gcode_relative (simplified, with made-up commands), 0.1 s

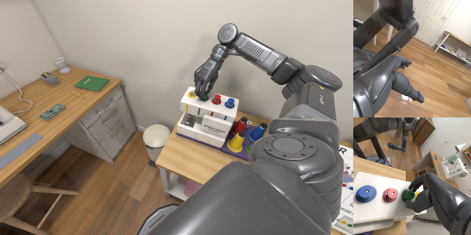R 364 -441 1024, 0 0 -100, -8 100 0, 32, tips 15 23 124, 23 70 125, 7 70 125, -10 40 66, -21 39 59. L -83 334 539, -77 44 -47, 51 86 -3, 96, tips 15 12 123, 21 -106 124, 4 -106 125, -13 -107 122, -28 -104 102. Base. Head -37 49. Camera 60 -49 1418, 51 -40 -76, -61 -80 1

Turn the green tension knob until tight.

T1 G91 G1 X-0.6 Y0.2 Z0.2 A0.0 B-0.1 C-0.2 S30.6
T1 M100 (thumb) 0.6 2.2 0.2
T1 M100 (index) 0.0 -1.5 0.0
T1 M100 (middle) 0.0 -2.4 0.2
